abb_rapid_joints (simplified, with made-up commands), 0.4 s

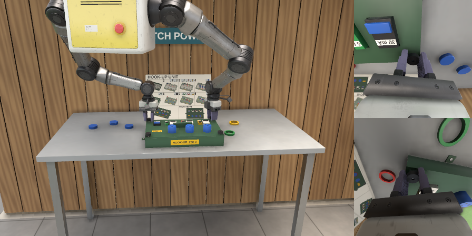R joints 37 51 -75 80 60 -58 -93, 440 -378 80, 0 0 -100, -80 -60 0, 26. L joints 41 10 -94 84 42 -75 83, 348 -34 80, 0 0 -100, -2 100 0, 26. Torso joints 603. Base. Camera -1127 -470 614, 93 17 -33, 19 -98 0
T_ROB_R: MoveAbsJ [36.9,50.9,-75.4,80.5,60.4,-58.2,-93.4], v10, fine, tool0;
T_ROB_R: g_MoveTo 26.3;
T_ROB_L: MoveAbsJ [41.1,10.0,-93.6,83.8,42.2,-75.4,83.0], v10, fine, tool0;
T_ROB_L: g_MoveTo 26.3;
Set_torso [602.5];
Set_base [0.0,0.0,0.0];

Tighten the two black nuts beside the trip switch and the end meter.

T_ROB_R: MoveAbsJ [33.0,50.2,-68.8,80.5,58.2,-60.7,-45.7], v80, fine, tool0;
T_ROB_R: g_MoveTo 0.0;
T_ROB_L: MoveAbsJ [49.4,8.4,-105.3,83.6,49.5,-68.9,38.7], v150, fine, tool0;
T_ROB_L: g_MoveTo 0.3;
Set_base [-0.1,0.0,0.0];
